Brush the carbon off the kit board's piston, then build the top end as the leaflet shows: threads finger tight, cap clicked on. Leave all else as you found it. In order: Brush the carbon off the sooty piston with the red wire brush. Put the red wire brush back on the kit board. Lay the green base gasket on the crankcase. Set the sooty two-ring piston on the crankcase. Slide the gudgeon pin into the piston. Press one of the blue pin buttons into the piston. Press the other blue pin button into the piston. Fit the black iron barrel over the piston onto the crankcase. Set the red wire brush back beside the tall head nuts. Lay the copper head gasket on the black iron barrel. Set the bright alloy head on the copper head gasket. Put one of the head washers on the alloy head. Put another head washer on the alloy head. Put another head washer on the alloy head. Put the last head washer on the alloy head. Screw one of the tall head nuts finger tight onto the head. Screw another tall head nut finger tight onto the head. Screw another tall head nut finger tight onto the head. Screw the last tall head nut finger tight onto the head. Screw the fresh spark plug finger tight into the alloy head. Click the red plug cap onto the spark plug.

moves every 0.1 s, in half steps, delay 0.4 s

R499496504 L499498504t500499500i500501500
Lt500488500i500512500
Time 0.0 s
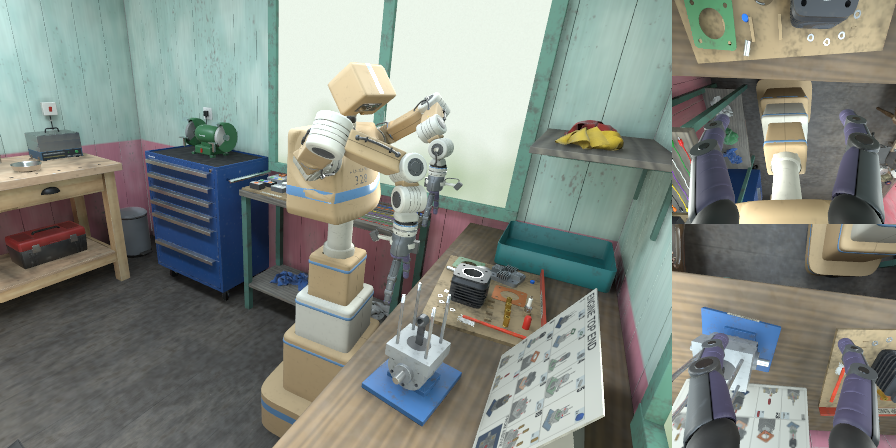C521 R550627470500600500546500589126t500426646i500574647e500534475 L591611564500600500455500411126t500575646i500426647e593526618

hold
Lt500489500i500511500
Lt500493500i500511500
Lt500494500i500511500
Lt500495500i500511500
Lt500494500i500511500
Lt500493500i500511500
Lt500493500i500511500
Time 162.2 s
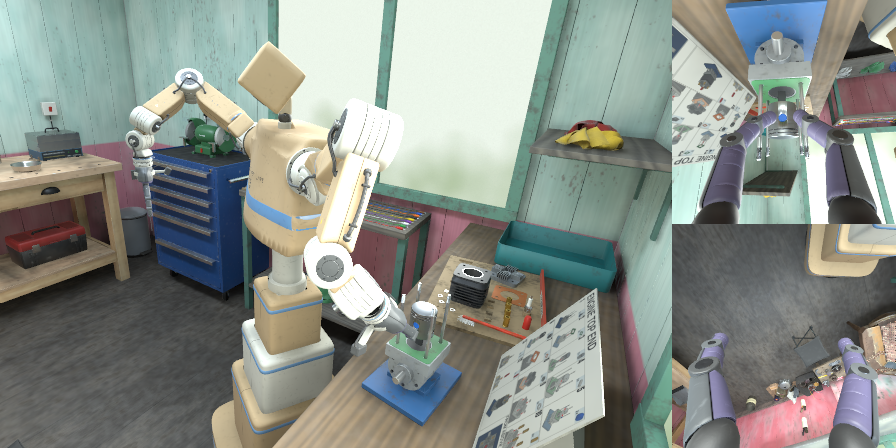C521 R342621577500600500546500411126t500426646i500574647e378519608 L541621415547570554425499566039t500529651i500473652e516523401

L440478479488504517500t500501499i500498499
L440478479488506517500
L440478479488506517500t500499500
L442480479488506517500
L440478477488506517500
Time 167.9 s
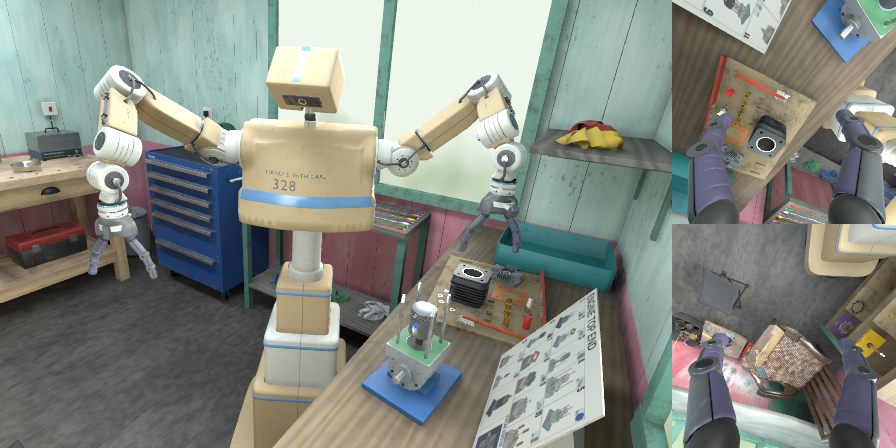C521 R380621459500600500600500497126t500426646i500574647e370519505 L608600477500600500400500494124t500570646i500430647e609508530

L514530550500474500500
L517540561500466500500
L515544565500464500500
L517546567500464500500
L518546570500462500500
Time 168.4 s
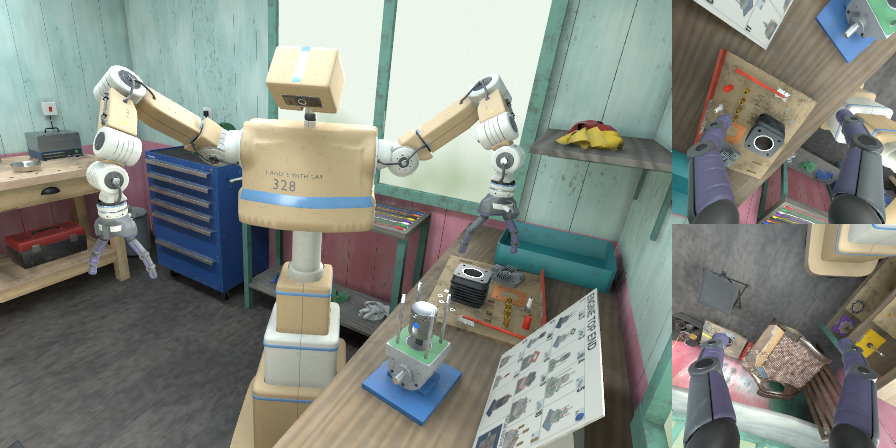C521 R380621459500600500600500497126t500426646i500574647e369519505 L609602480500600500401500488124t500570646i500430647e610510533

L517546572501462498500
L515546571501462498500
L517546572500462500500
L518546570500462500500
L518544570503462499500
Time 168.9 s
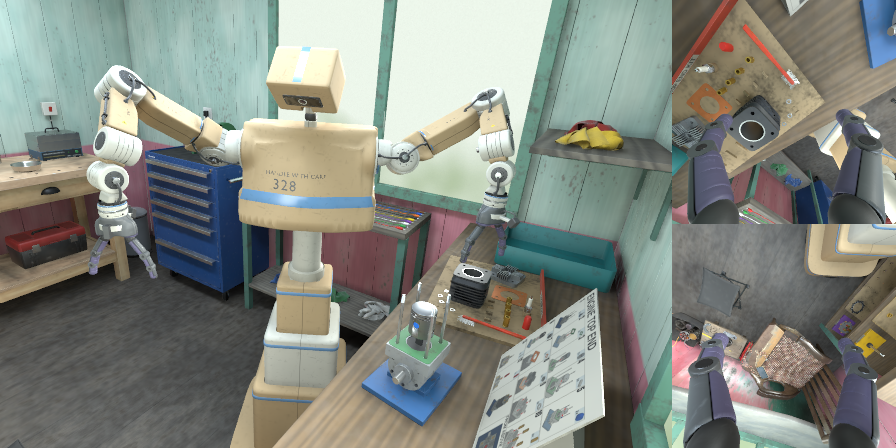C521 R380621459500600500600500497126t500426646i500574647e369519505 L614615498500600500411499455124t500570646i500430647e617518547

L517542567503464499500
L515538560500468500500
L511528546500476500500
L507520534501484498500
L504508518501492498500
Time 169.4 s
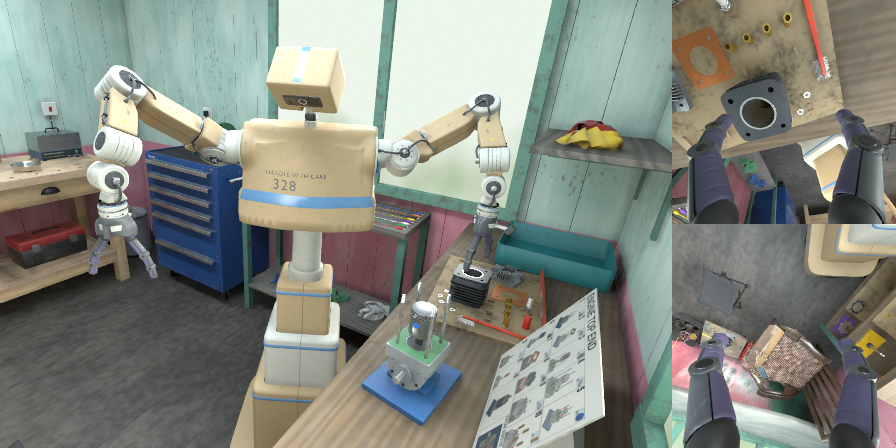C521 R380621459500600500600500497126t500426646i500574647e370519505 L619628516500600500432500426124t500570646i500430647e618522558

L500500506
hold
hold
L499514502
L499530502
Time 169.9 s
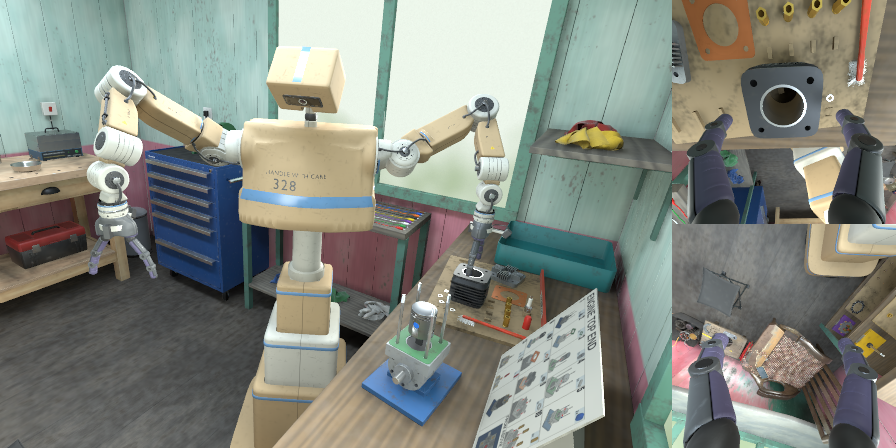C521 R380621459500600500600500497126t500426646i500574647e370519505 L622636527500600500449500414124t500570646i500430647e617523562

L499534502
L501530503
L499524502
L499518504
L499508502500500500500
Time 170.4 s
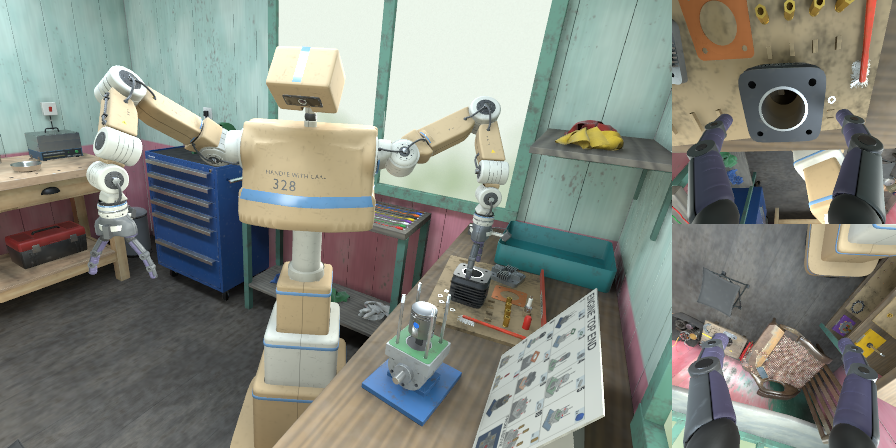C521 R380621459500600500600500497126t500426646i500574647e370519505 L622639527500600500449500414124t500570646i500430647e619526561

hold
hold
Lt500496500i500505500
hold
Lt500496500i500505500
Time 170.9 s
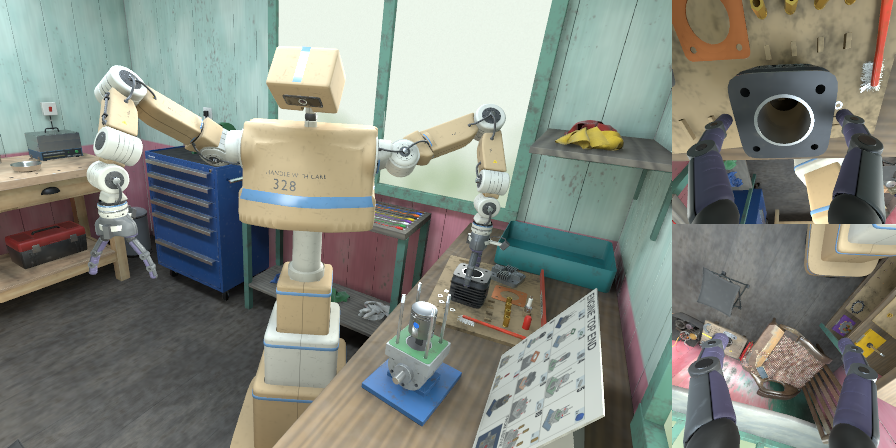C521 R380621459500600500600500497126t500426646i500574647e370519505 L622646527500600500449500414124t500570646i500430647e622530559

Lt500497500i500505500
Li500505500
Lt500498500i500505500
Lt500498500i500505500
Lt500497500i500505500
Lt500497499i500505500
Lt500497499i500499500
L497498501t500497499i500499500
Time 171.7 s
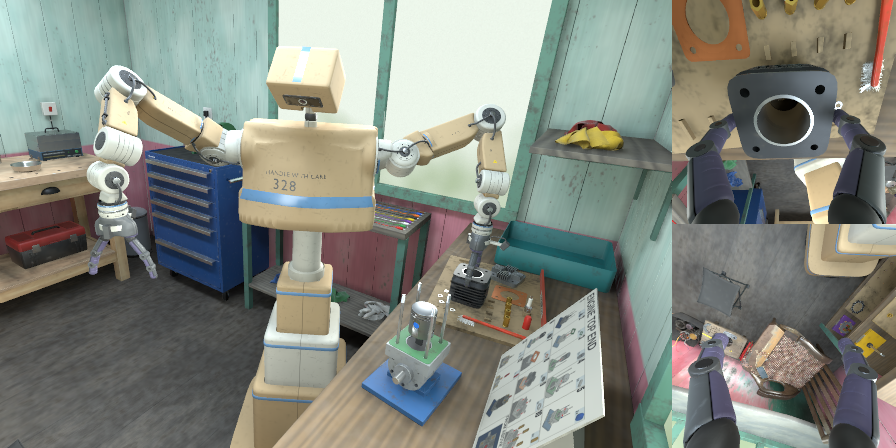C521 R380621459500600500600500497126t500426646i500574647e370519505 L622646527500600500449500414108t500564647i500439647e622530558

Lt500498500
Lt500492501i500515501
Lt500483502i500531500
Lt500475501i500542497
L499490502i500540497
L499482502t500474500i500540496
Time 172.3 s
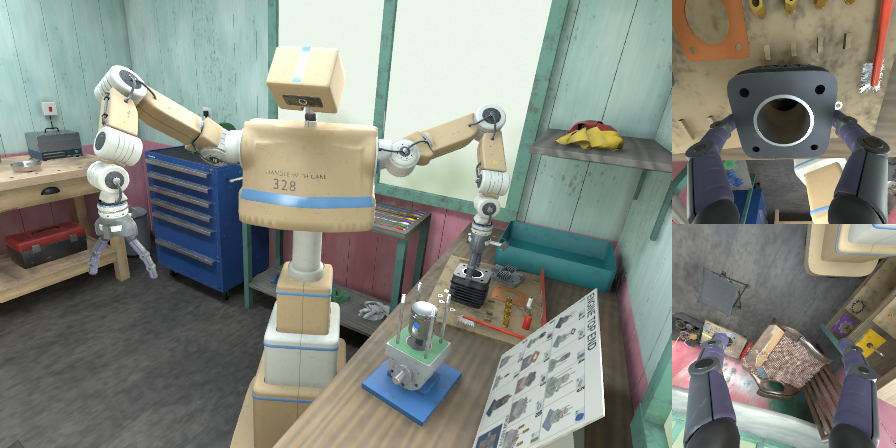C521 R380621459500600500600500497126t500426646i500574647e370519505 L622646527500600500449500414102t500559646i500440646e622530558

L497474501
L497468501t500473499
hold
L499476504
L499480504
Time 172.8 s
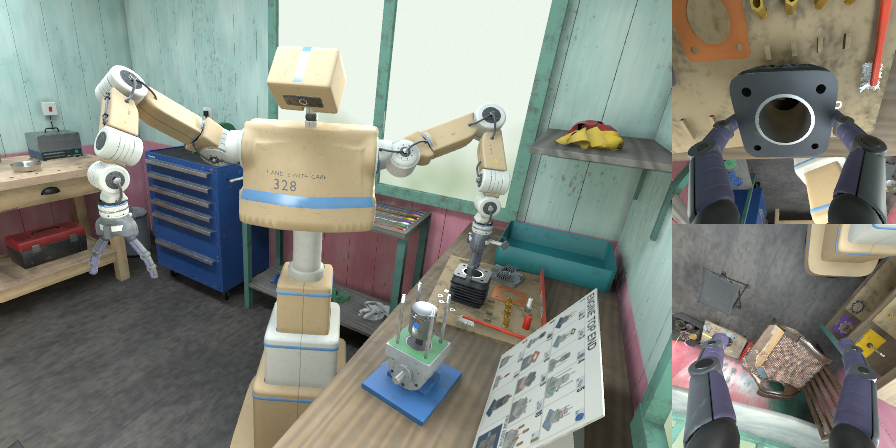C521 R380620459500600500600500497126t500426646i500574647e370519505 L622645527500600500449500414097t500558647i500444647e621530559

Lt500481498i500532494
L499508502t500482495i500522492
L499508502t500516500i500497503
Lt500508501i500496505
Lt500499502i500494506
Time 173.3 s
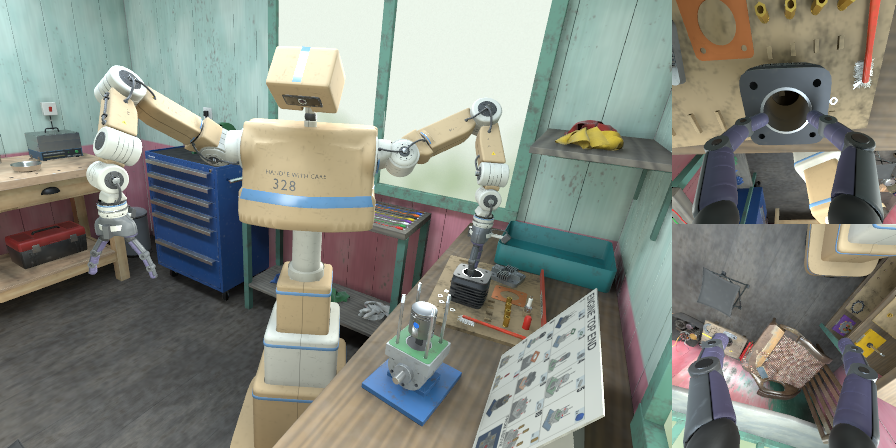C521 R380621459500600500600500497126t500426646i500574647e370519505 L622640527500600500449500414039t500533646i500478644e619526561

L497498501t500498501
L497498501t500497501i500504501
Lt500496500i500505500
Li500505500
Lt500496500i500505500
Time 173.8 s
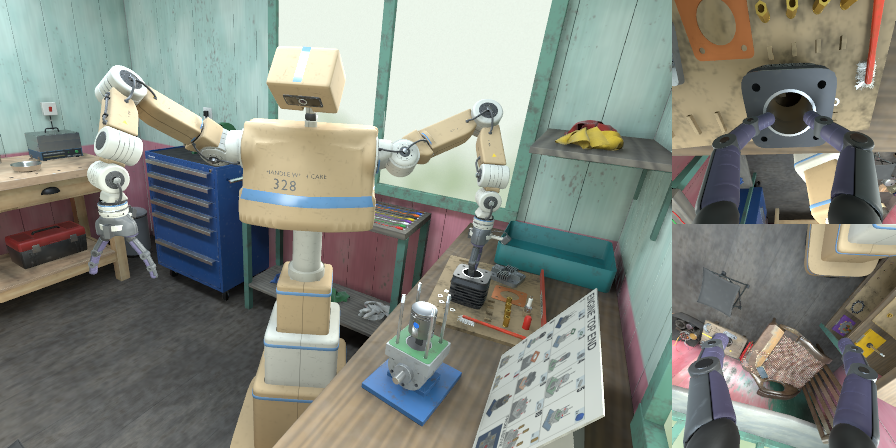C521 R380620459500600500600500497126t500426646i500574647e370519505 L622641527500600500449500414031t500530645i500482646e620527560

Lt500496500i500505500
Lt500496500i500505500
Lt500496500i500505500
Lt500496500i500505500
Lt500496500i500505500
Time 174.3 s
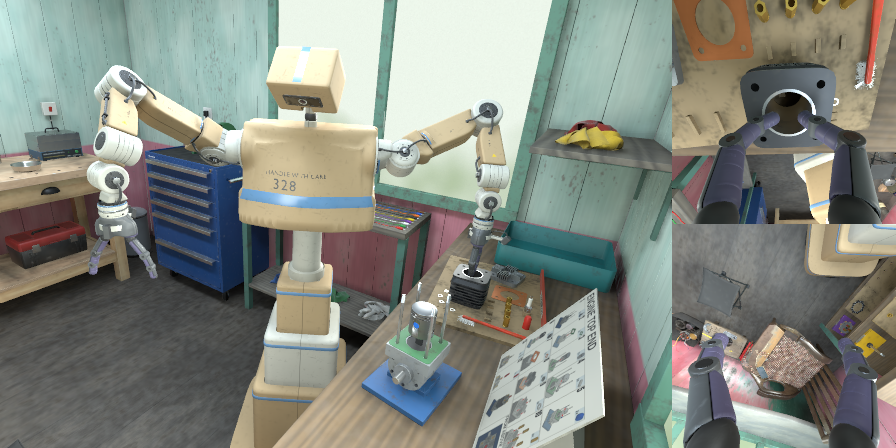C521 R380621459500600500600500497126t500426646i500574647e370519505 L622641527500600500449500414020t500524646i500488647e620527560

Lt500496500
Lt500496500
Lt500496500
Lt500498500i500492500
L499488502t500511500i500478500
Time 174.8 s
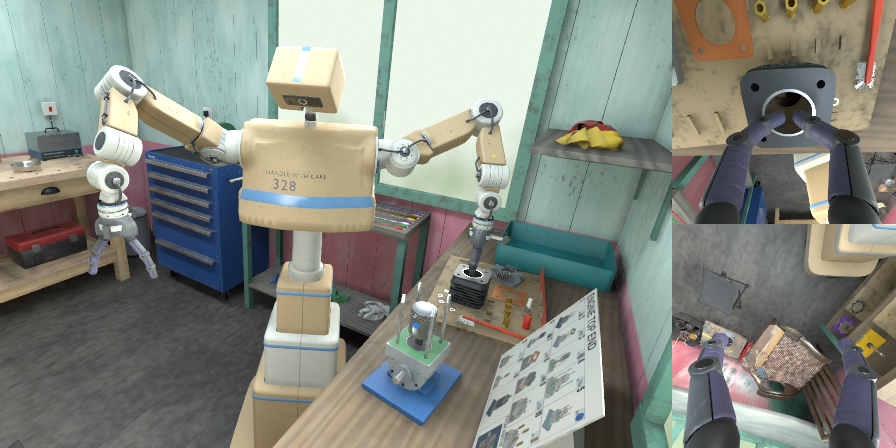C521 R380621459500600500600500497126t500426646i500574647e370519505 L622641527500600500449500414007t500518646i500495647e620527560

L499476502t500524500i500469500
L497472501t500531501i500461500
L497476501t500537500i500459500
L499484502t500535500i500464500
Li500473499
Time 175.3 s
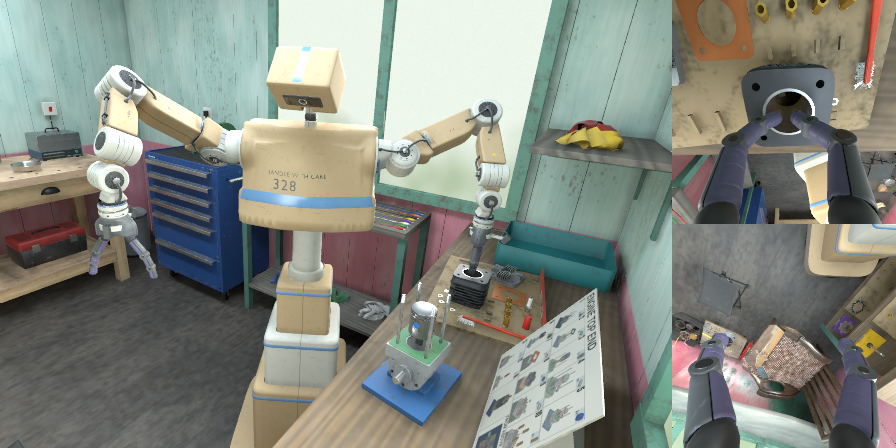C521 R380621459500600500600500497126t500426646i500574647e370519505 L622640527500600500449500414018t500520646i500485647e619526560

hold
Lt500504499i500494499
hold
hold
L497512497
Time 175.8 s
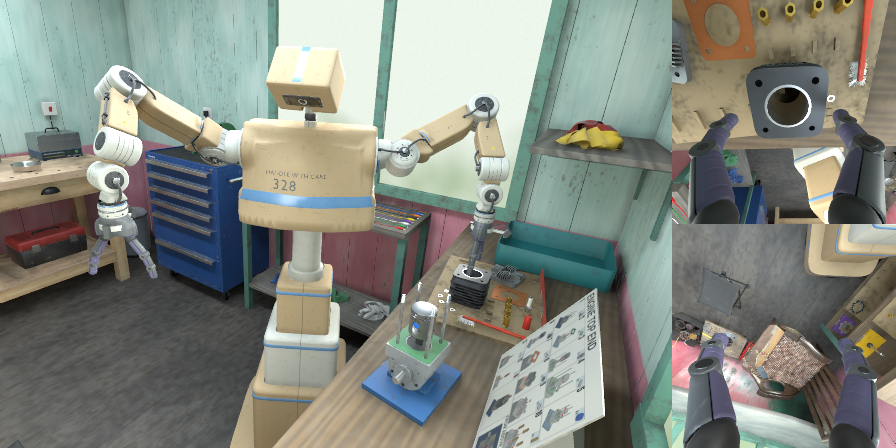C521 R380621459500600500600500497126t500426646i500574647e370519505 L622636527500600500449500414118t500568647i500434648e617523562

L494528494
L495532496
L498532499
L499526502
L499518504
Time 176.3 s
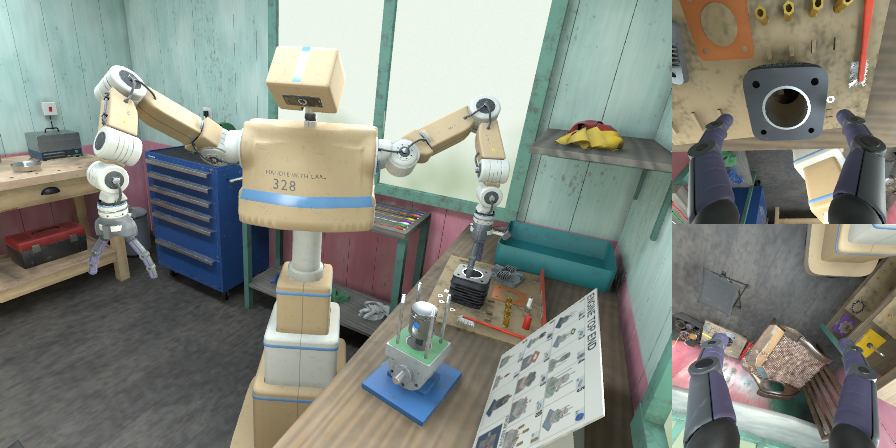C521 R380621459500600500600500497126t500426646i500574647e370519505 L622638526500600500449500414124t500571646i500430647e618524561

L499508502
hold
hold
Lt500494501i500504500
hold
